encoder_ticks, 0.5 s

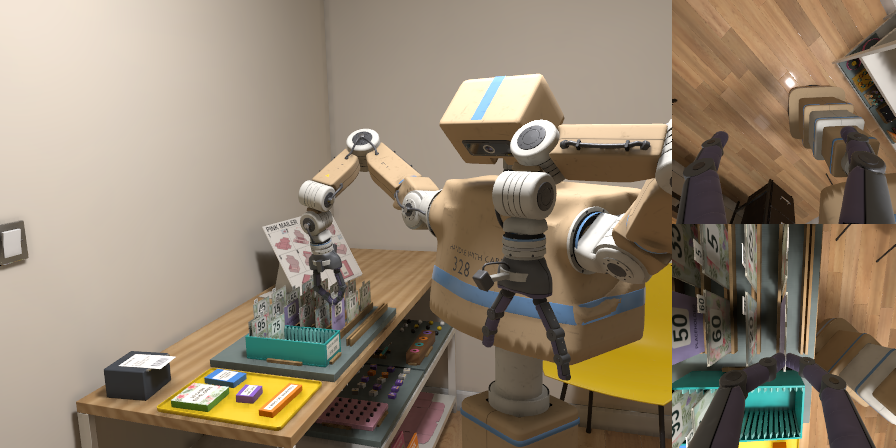R joints 9 121 -33 124 -66 15 -15, 153 -547 145, -18 -5 -98, -62 78 7, 0, tips 0 -4 145, 0 6 146. L joints 144 46 -109 129 -84 40 -101, 287 290 295, 0 0 -100, 0 -100 0, 126, tips 0 75 146, 0 -74 147. Torso joints 480. Base. Camera 941 928 659, -47 -86 -18, -87 49 -5
2155,3419,1678,3457,1300,2217,1882,0,0,-4,145,0,6,146,3687,2569,806,3515,1098,2504,903,126,0,75,146,0,-74,147,480,0,0,2048

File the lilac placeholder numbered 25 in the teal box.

2215,3550,1792,3426,1250,2437,1850,0,0,19,130,0,-28,122,3686,2569,806,3514,1098,2503,902,126,0,75,146,0,-74,147,480,0,0,2048
